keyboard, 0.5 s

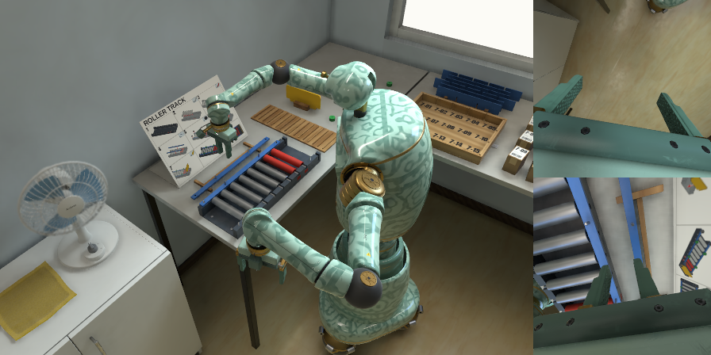R -214 1051 1263, 0 100 0, -77 0 63, 34. L -65 1030 702, -1 100 1, 92 1 -39, 110. Base. Camera 1998, -3 69 73, 100 5 0

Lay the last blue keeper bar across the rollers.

R> a14 f66 w24
